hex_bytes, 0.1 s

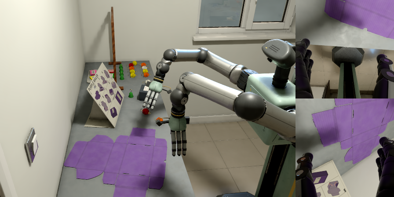R 21 802 1341, -32 84 -43, -9 -48 -87, 126, tips 0 -75 145, 23 74 147, 0 74 147, -23 74 147. L 139 778 982, 0 100 0, -12 0 99, 126, tips 0 76 145, 23 -74 147, 0 -74 147, -23 -74 147. Base. Camera 981, 1 49 87, 100 -1 0

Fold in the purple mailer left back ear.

7E48277F882D7E77D5000800800800800800800800800800800800800800800800800800800000800800800800800800800800800800800800800800800
